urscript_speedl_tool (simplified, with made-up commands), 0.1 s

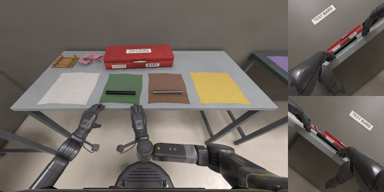R -54 564 311, -14 74 66, -15 -67 73, 96, tips 16 -12 123, 21 106 124, 3 107 125, -12 106 122, -28 104 102. L -252 562 314, 14 74 65, -16 67 -73, 96, tips 15 12 123, 21 -105 124, 4 -106 125, -12 -107 122, -28 -103 103. Base. Head 0 49. Camera 1396, 0 77 64, 100 0 0

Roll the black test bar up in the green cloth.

right: speedl(in_tool([0.002, 0.052, -0.014, 0.07, 0.00, 0.00]), a=5)
right: rq_move(0)
right: set_thumb([0.000, 0.000, 0.000])
right: set_index([0.000, 0.000, 0.000])
right: set_middle([0.000, 0.000, 0.000])
right: set_ring([0.000, 0.000, 0.000])
right: set_little([0.000, 0.000, 0.000])
left: speedl(in_tool([-0.005, -0.053, -0.014, 0.00, 0.00, 0.00]), a=5)
left: rq_move(0)
left: set_thumb([0.000, 0.000, 0.000])
left: set_index([0.000, 0.000, 0.000])
left: set_middle([0.000, 0.000, 0.000])
left: set_ring([0.000, 0.000, 0.000])
left: set_little([0.000, 0.000, 0.000])
set_base([0.000, 0.000, 0.00])
set_head([0.00, 0.00])
